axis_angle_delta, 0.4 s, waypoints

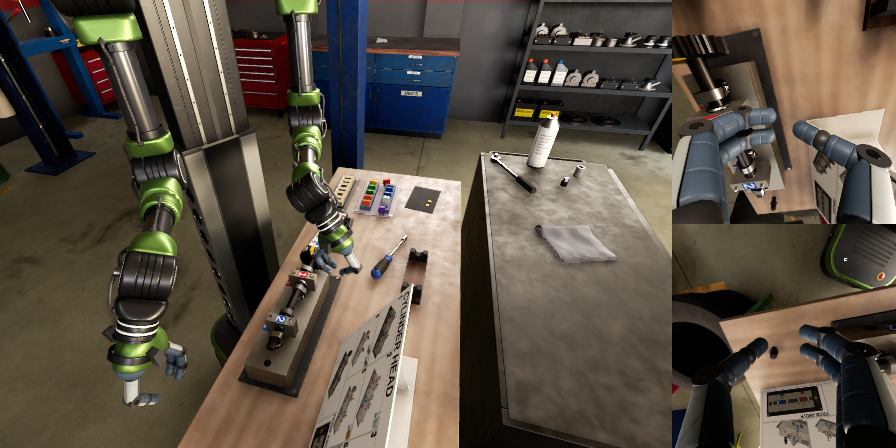R 442 -432 974, 0 1 -100, -43 91 1, 35, tips 0 -27 146, 12 25 147, -12 25 147. L 441 10 950, 0 1 -100, 97 26 0, 16, tips 0 17 129, 12 -16 131, -12 -16 130. Base. Camera 907 -402 1599, -59 52 -62, 68 73 -2

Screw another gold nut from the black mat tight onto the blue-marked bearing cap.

right position: 0.0 0.0 -3.2; gripper: 3.5; thumb: 0.0 0.0 0.0; index: 0.0 0.0 0.0; middle: 0.0 0.0 0.0
left position: 0.0 0.0 -3.1; gripper: 1.6; thumb: 0.0 0.0 0.0; index: 0.0 0.0 -0.1; middle: 0.0 0.0 0.0
base: 0.0 0.0 0.0
